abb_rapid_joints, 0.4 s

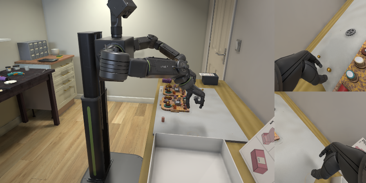R joints 113 75 -121 124 62 -52 50, 483 -276 949, 0 1 -100, 98 18 0, 27, tips 13 12 105, 13 67 105, 6 36 63, -8 34 55, -18 32 50. L joints 101 68 -123 106 64 -34 38, 530 313 870, 0 0 -100, -97 25 0, 14, tips 13 -21 105, 13 -58 106, 5 -36 62, -8 -33 56, -18 -33 50. Torso joints 692. Base. Camera 348 -1101 1314, -15 93 -35, 99 16 0
T_ROB_R: MoveAbsJ [112.7,74.6,-120.7,123.9,62.5,-51.7,49.6], vmax, fine, tool0;
T_ROB_R: g_MoveTo 27.2;
T_ROB_R: Set_thumb [13.0,11.7,104.5];
T_ROB_R: Set_index [12.7,66.5,105.2];
T_ROB_R: Set_middle [5.6,36.4,62.6];
T_ROB_R: Set_ring [-8.2,33.6,55.5];
T_ROB_R: Set_little [-17.7,32.5,50.3];
T_ROB_L: MoveAbsJ [101.2,68.5,-123.1,106.0,64.0,-34.3,38.0], vmax, fine, tool0;
T_ROB_L: g_MoveTo 14.0;
T_ROB_L: Set_thumb [12.5,-20.6,104.6];
T_ROB_L: Set_index [12.7,-58.2,105.6];
T_ROB_L: Set_middle [5.5,-36.2,62.3];
T_ROB_L: Set_ring [-8.1,-33.4,55.6];
T_ROB_L: Set_little [-18.3,-32.8,50.1];
Set_torso [691.8];
Set_base [0.0,0.0,0.0];

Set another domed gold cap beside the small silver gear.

T_ROB_R: g_MoveTo 27.6;
T_ROB_R: Set_thumb [13.1,11.3,104.5];
T_ROB_R: Set_index [12.7,66.5,105.3];
T_ROB_R: Set_middle [5.6,36.4,62.7];
T_ROB_R: Set_ring [-8.3,33.7,55.5];
T_ROB_R: Set_little [-17.4,32.4,50.4];
T_ROB_L: MoveAbsJ [97.6,65.9,-122.6,104.5,59.6,-32.6,42.6], vmax, fine, tool0;
T_ROB_L: g_MoveTo 14.3;
T_ROB_L: Set_thumb [12.7,-20.1,104.6];
T_ROB_L: Set_index [12.6,-58.3,105.5];
T_ROB_L: Set_middle [5.4,-36.3,62.5];
T_ROB_L: Set_little [-17.8,-33.6,49.5];
